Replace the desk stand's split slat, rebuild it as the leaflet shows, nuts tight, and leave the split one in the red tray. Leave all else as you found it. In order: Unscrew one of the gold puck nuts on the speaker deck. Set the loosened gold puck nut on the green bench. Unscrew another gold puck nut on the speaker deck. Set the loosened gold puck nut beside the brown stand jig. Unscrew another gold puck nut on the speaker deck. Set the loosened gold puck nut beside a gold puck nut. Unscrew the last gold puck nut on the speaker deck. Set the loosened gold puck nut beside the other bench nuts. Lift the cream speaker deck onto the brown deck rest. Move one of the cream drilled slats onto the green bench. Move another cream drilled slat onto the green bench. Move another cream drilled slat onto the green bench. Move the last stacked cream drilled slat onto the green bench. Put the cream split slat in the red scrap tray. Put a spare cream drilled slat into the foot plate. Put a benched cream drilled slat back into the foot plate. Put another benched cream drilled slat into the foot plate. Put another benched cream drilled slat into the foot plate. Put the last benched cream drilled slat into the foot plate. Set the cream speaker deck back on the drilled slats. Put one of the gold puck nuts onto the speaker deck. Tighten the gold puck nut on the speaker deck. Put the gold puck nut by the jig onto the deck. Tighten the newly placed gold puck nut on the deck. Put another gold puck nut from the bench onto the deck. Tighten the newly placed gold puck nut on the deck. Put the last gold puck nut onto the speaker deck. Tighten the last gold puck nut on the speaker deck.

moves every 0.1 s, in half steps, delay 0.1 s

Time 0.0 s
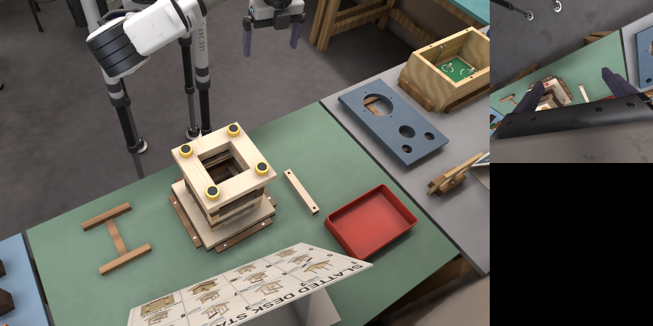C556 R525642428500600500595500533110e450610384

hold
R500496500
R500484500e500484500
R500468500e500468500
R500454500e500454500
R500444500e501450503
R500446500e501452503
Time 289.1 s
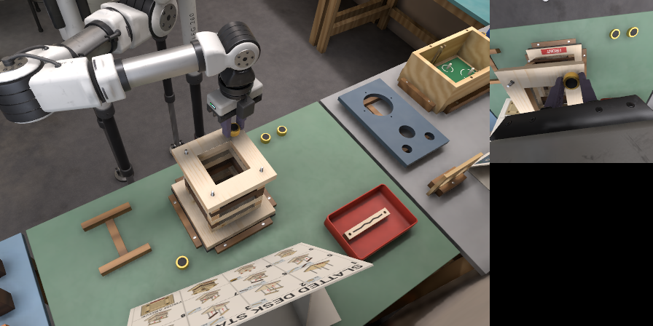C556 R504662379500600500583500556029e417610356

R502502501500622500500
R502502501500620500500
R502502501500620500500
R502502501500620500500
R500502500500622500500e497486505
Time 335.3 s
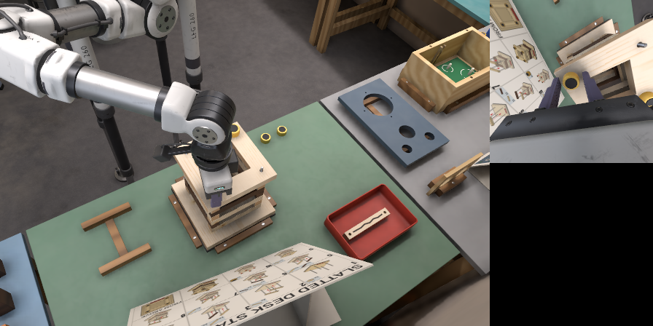C556 R494663338500600500473500596042e408595365

R500498500500474500500
R500500500500430500500
R500500500500394500500
R500500500500382500500e495540490
R500500500500380500500
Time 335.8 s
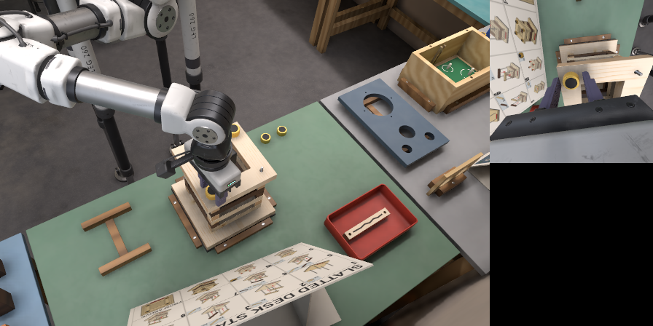C556 R494662338500600500429500571042e408598364

R500500500500380500500
R498498499500378500500
R500500500500380500500
R500500500500380500500
R501500498500380500500
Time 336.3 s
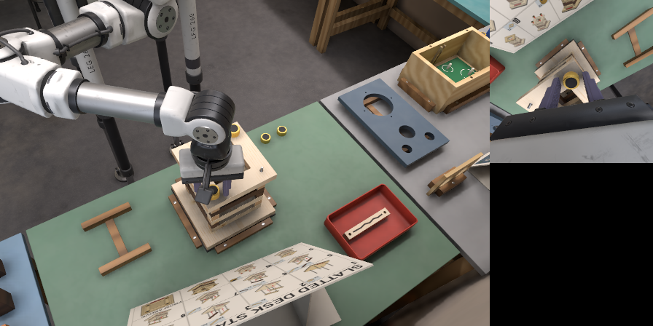C556 R494662338500600500403500475042e407607362

R500500500500378500500
R500500500501378498500
R500500500501380498500
R500500500498380499500
R500500500498380499500e500528496
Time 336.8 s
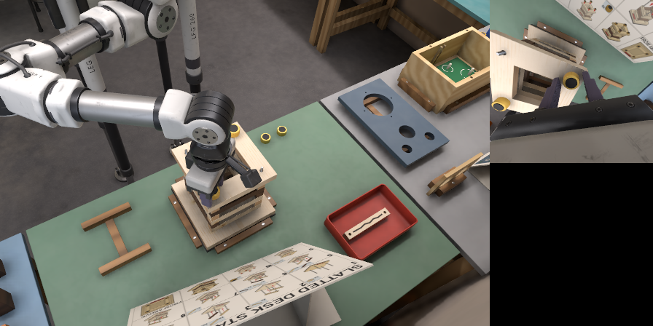C556 R494662338500600500482500402042e407614361

R500500500500380500500
R501500498500380500500
R500500500500378500500e499490502
R500498500500378500500
R500498500500380500500e500496500
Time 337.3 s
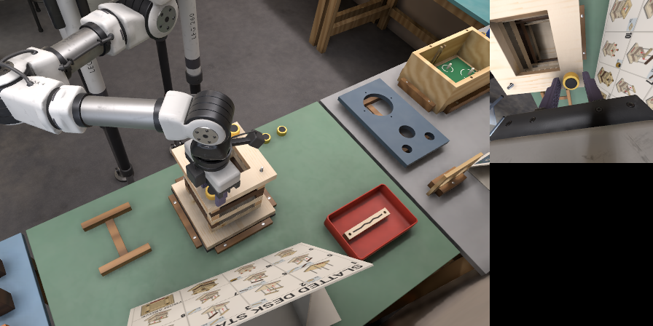C556 R494662338500600500569500428042e407617360

R500500500500380500500
R500500500500380500500
R500500500500380500500e499490502
R500500500500380500500e498480503
R500500500498380499500
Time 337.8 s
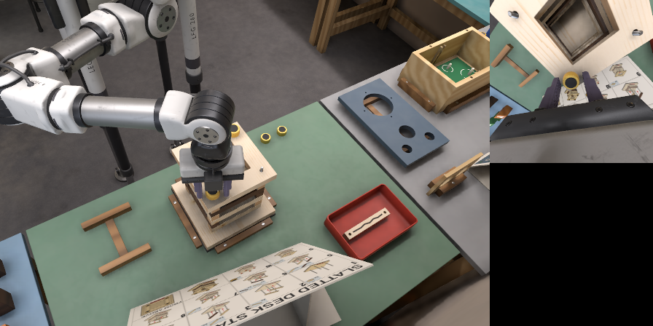C556 R494662338500600500598500522042e407617360

R500500500500378500500
R500500500500404500500
R500500500500448500500
hold
hold
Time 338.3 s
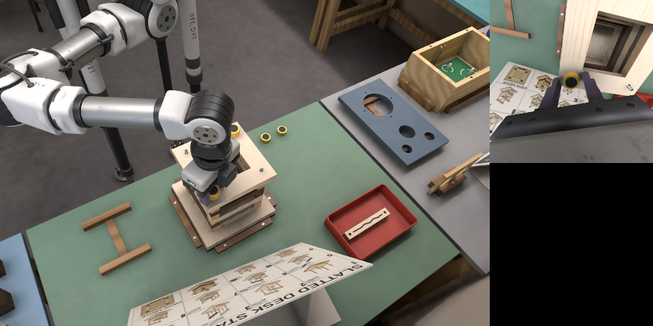C556 R494662338500600500556500583042e407618360

R500500500500500500460
R500500500500500500460
R500500500500500500460
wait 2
R500500500500500500470
hold
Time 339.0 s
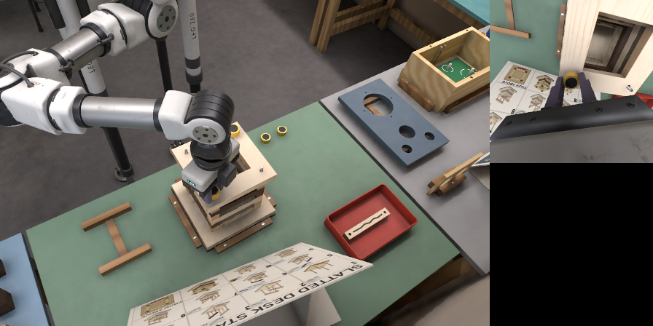C556 R494662338500600500556500583028e407618360

hold
R500500500500526500500
R500500500500570500500
R500500500500604500500
R500500500500618500500
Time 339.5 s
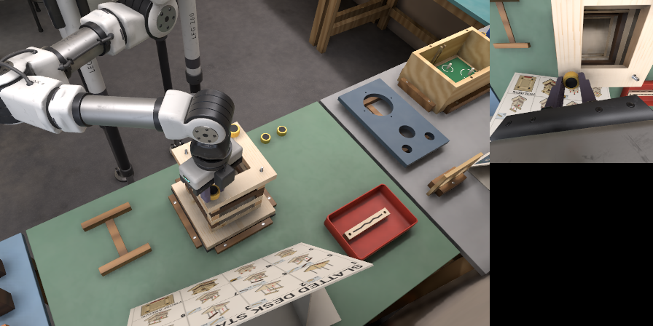C556 R494662338500600500578500563027e407617360

R500500500500620500500
R500500500500622500500
R500500500502620501500
R500500500502620501500
R500500500500620500500
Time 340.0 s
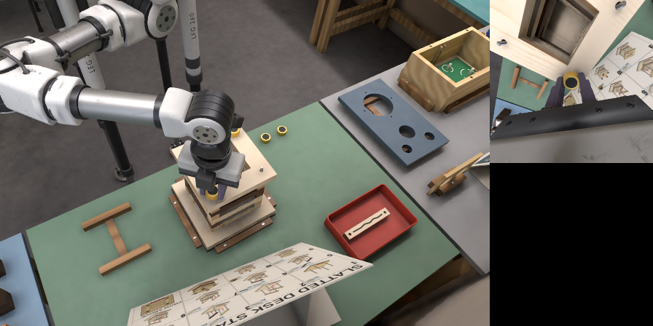C556 R494662338500600500590500456027e407610361

R500500500500622500500
R500500500500622500500
R500500500500622500500
R500500500500620500500
R500500500500620500500
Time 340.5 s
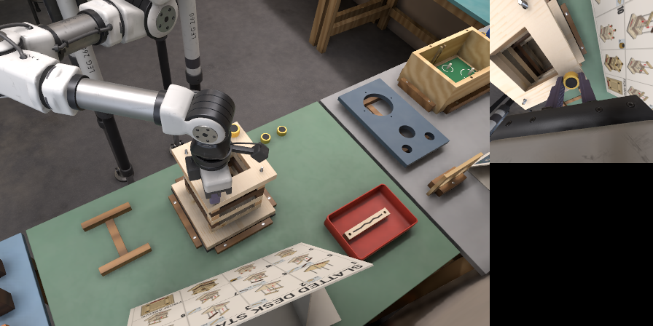C556 R494662338500600500517500401027e407604363

R502500501500620500500
R502500501501622498500
R502500501501620498500e505474508
R500500500500620500500e500500500
R500500500501620498500
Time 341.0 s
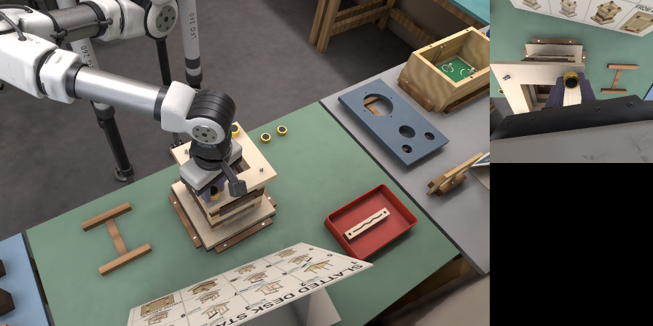C556 R494662338500600500418500443027e408596365

R502500501501622498500e498504499
R502500501500622500500e499508497
R502500501500620500500
R502500501501620498500e498506499
R500500500500620500500e498504499
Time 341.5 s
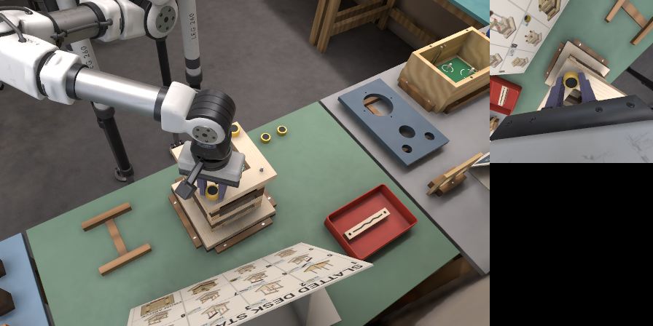C556 R494662338500600500409500542027e408596365

R500500500500622500500
R502500501501620498500
R502500501500596500500
R502500501500552500500
hold
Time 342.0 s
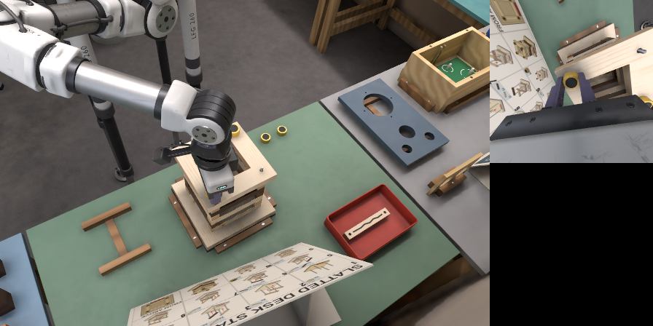C556 R494662338500600500470500595027e409592366

hold
hold
R500500500501500498515
hold
R502500501500498500500
hold
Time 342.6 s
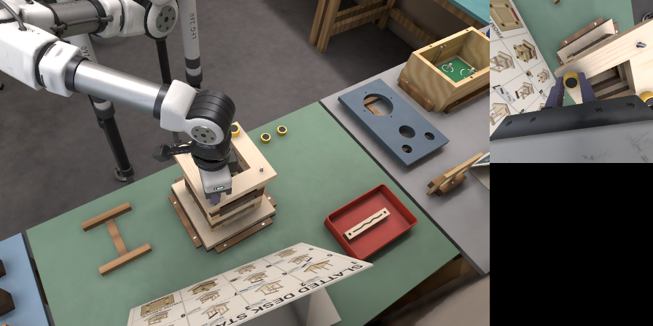C556 R494662338500600500473500596035e409592366

R500500500
hold
R498500499500476500500
R500500500500432500500
R500500500500396500500e491540488
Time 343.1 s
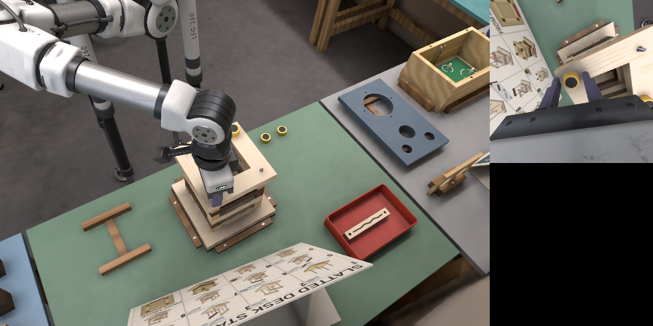C556 R494662338500600500462500592042e409592366

R500500500501382498500
R500500500500380500500
R500500500500378500500
R500500500500378500500
R500500500500380500500
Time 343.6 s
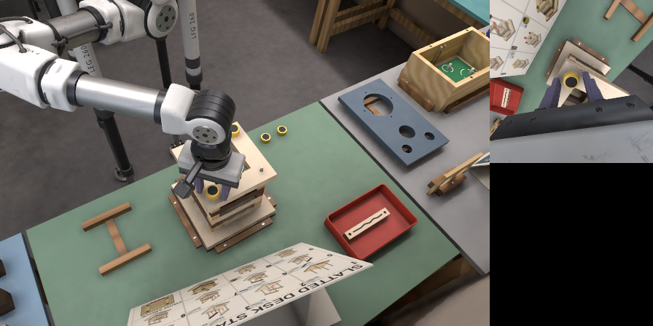C556 R494662338500600500401500516042e407601363

R500502500498380499500
R500500500498380499500
R500500500500380500500
R500500500500380500500
R500500500500378500500e500536493
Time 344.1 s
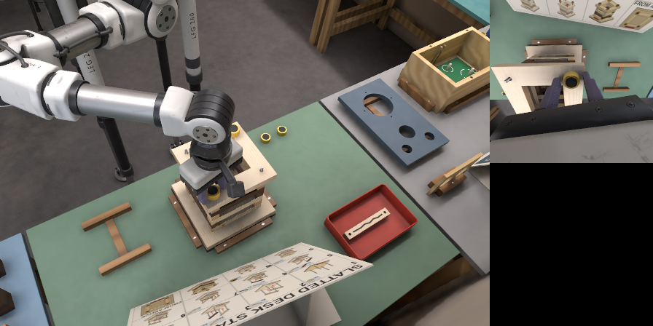C556 R494662338500600500444500417042e407609361

R500500500500378500500
R500500500500380500500
R500500500500380500500
R500500500500380500500
R500500500500380500500
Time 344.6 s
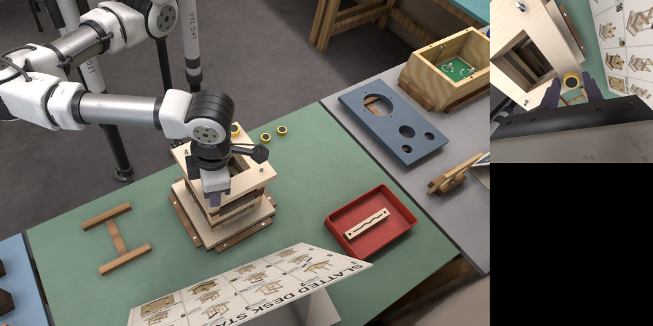C556 R494662338500600500543500410042e407616360

R500500500500380500500
R500500500500378500500e499490502
R500500500500378500500e498482503
R500500500500380500500
R500502500500380500500
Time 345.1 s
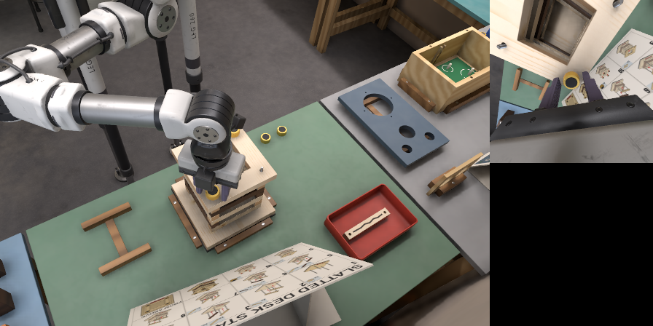C556 R494662338500600500598500481042e407616360

R501500498500380500500
R500500500500380500500e499488502
R500500500500380500500
R500500500500404500500
R500500500500448500500
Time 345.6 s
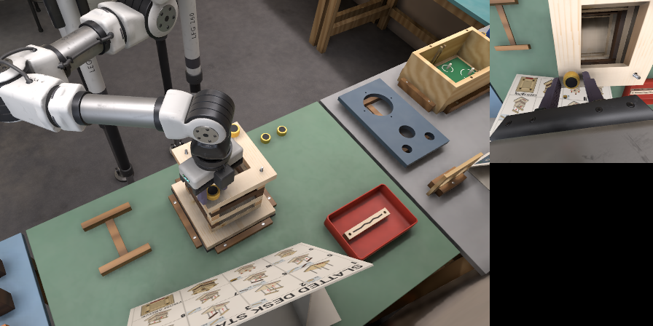C556 R494662338500600500562500578042e407617360

R500500500500484500500
hold
R500500500500500500460
R500500500500500500460
R500500500500500500460
hold
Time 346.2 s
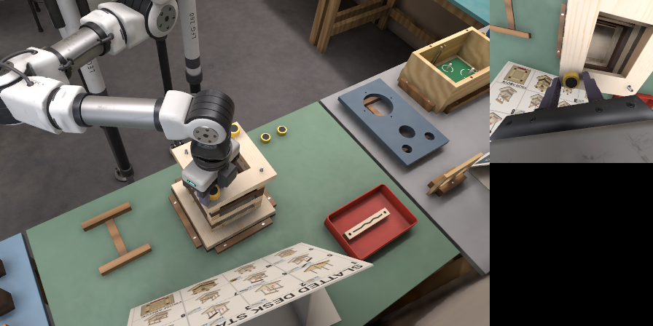C556 R494662338500600500556500583042e407617360

R500500500500500500469
hold
R500500500500526500500
R500500500500570500500
R500500500500606500500
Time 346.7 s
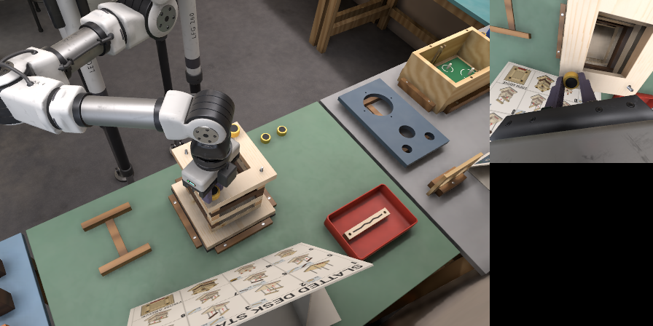C556 R494662338500600500565500576027e407616360

R500500500500618500500
R500500500500620500500
R500500500500620500500
R500500500500620500500
R500500500500620500500e500466507
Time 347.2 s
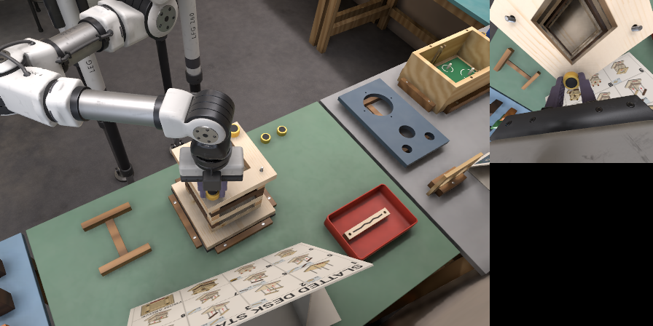C556 R494662338500600500600500496027e407612361

R500500500500622500500
R500500500500622500500
R500500500500622500500
R500500500500620500500
R500500500500620500500
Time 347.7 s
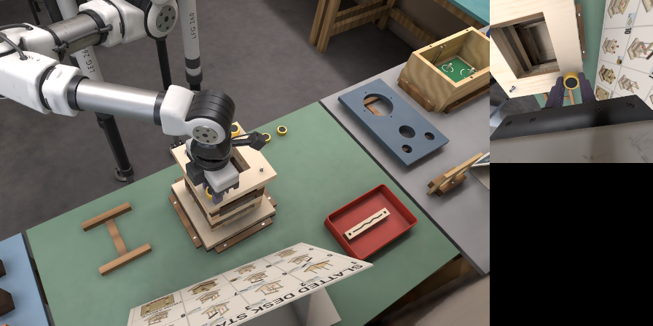C556 R494662338500600500547500412027e407604363

R500500500500620500500
R500500500500622500500
R500500500500622500500e501492503
R500500500500620500500e500502500
R502500501500620500500
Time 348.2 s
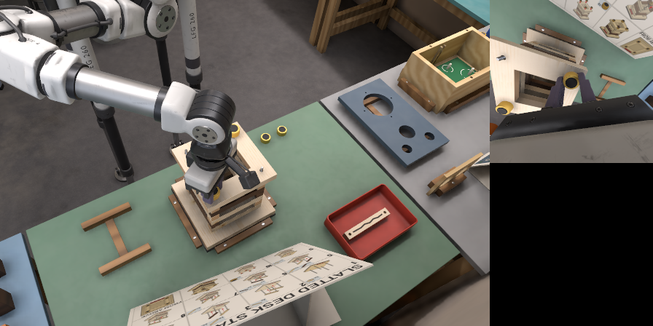C556 R494662338500600500447500415027e408597365

R502500501500620500500e500496500
R502500501501620498500e498504499
R500500500501620498500
R500500500500622500500e498506499
R502500501500622500500
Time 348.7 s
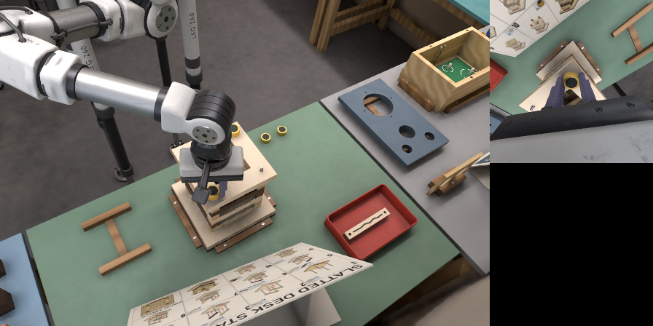C556 R494662338500600500400500501027e408596365

R502500501501620498500e498506499
R502500501501620498500e498504499
R502500501500620500500
R502500501500596500500e502488504
R502500501500552500500
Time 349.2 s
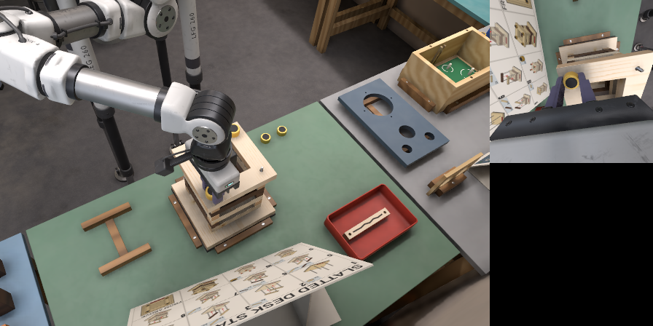C556 R494662338500600500459500591027e408595365

hold
hold
hold
R502500501500500500515
hold
hold
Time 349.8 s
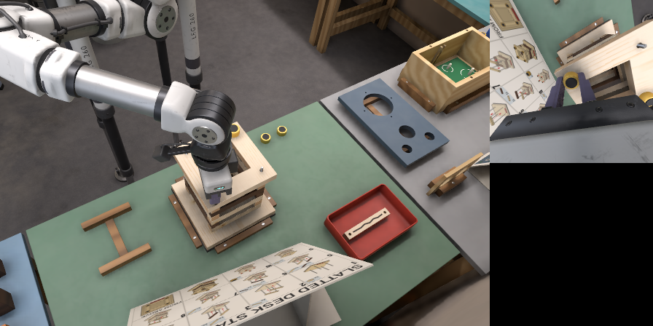C556 R494662338500600500472500596027e408595365

hold
hold
hold
R498500499500474500500
R498500499500430500500
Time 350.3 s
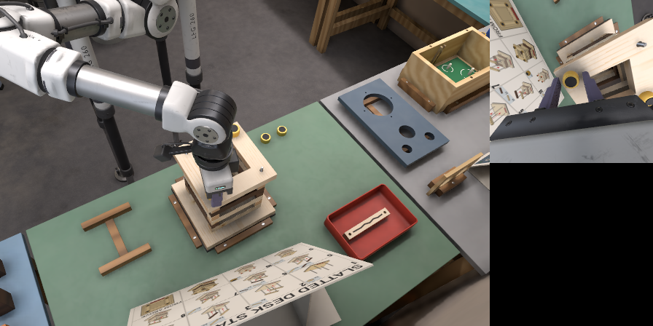C556 R494662338500600500472500596042e408595365

R500500500501394498500
R500500500501382498500
R500500500500380500500
R500500500498380499500
R500500500498380499500
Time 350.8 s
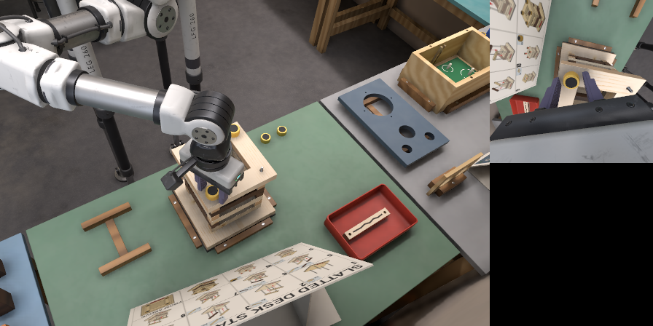C556 R494662338500600500411500546042e407601363

R498500499500380500500
R500500500500378500500
R500500500500378500500e501534491
R500500500498380499500
R500500500498380499500
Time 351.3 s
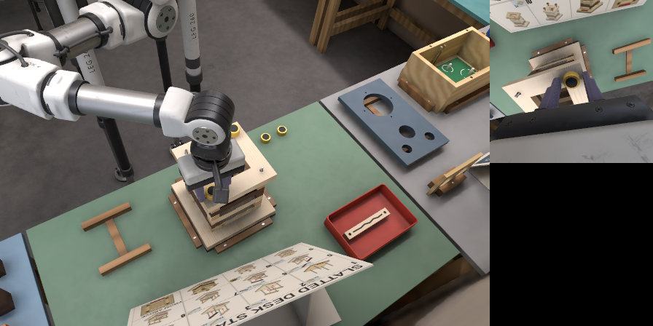C556 R494662338500600500416500446042e407609362

R500500500500380500500
R500500500500380500500
R500500500500380500500
R500500500500378500500
R500500500500378500500
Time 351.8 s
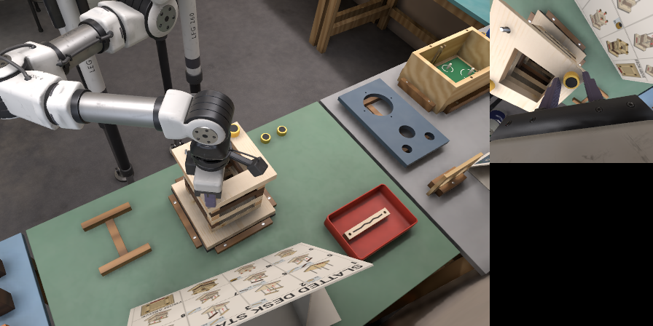C556 R494662338500600500503500400042e407615360

R500502500500380500500
R500502500498380499500e499494502
R500500500498380499500
R500498500500380500500
R500500500500380500500
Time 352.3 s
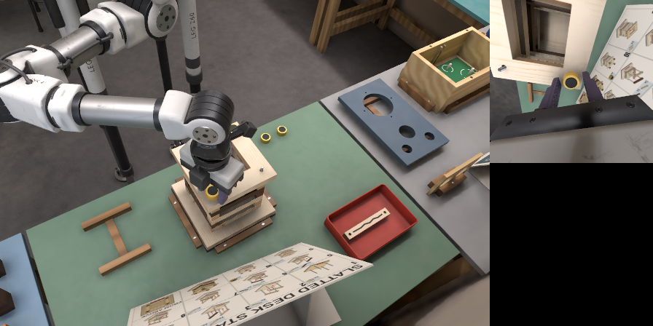C556 R494662338500600500592500461042e407617360

R501500498500378500500e504508498
R500500500500378500500e498482503
R500500500500380500500
R500500500500380500500
R500502500500404500500
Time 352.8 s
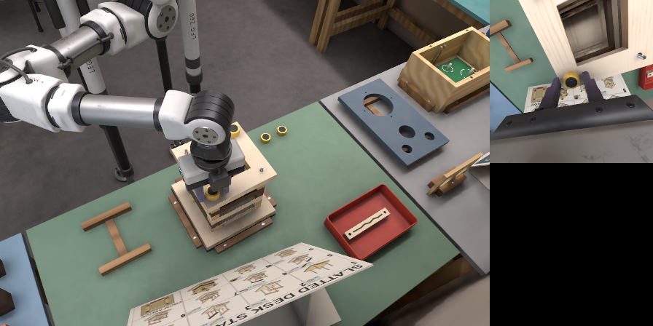C556 R494662338500600500580500560042e407617360

R500500500500448500500
hold
hold
R500500500500500500460
R500500500500500500460
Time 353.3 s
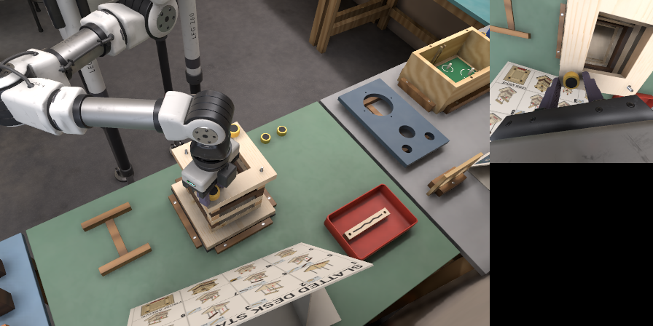C556 R494662338500600500556500583042e407618360

R500500500500500500460
R500500500500500500465
hold
hold
R500500500500526500500
R500500500500570500500
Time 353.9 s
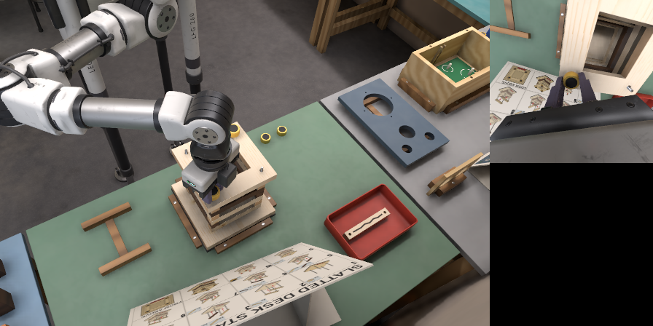C556 R494662338500600500556500583028e407618360

R500500500500606500500
R500500500500618500500
R500500500500620500500
R500500500500620500500
R500500500502620501500
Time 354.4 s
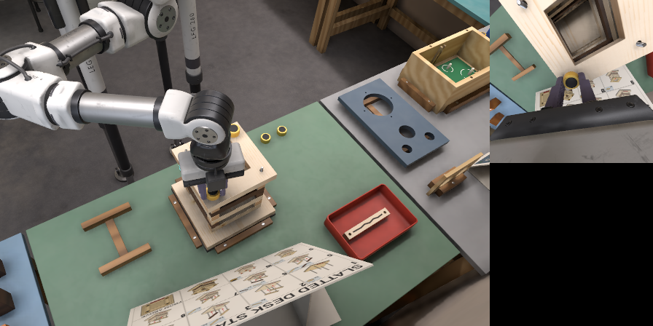C556 R494662338500600500599500516027e407614361

R500500500502620501500
R500500500502622501500
R500500500502622501500
R500500500502622501500
R500500500502620501500
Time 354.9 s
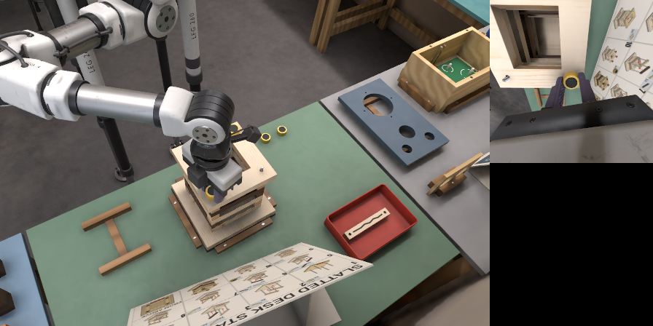C556 R494662338500600500556500417027e407606362

R500500500502620501500
R500500500502620501500
R500500500503622499500
R502502501503622499500
R502502501503620499500e503478507
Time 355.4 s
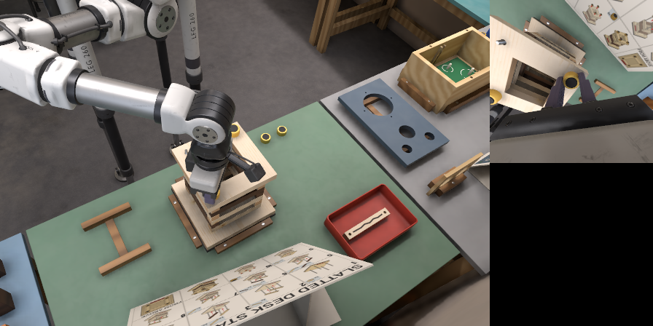C556 R494662338500600499466499406027e407599364

R502500501503620499500e500498500
R500500500503620499500
R500500500501620498500e498508499
R500502500500622500500e498508499
R502502501500622500500
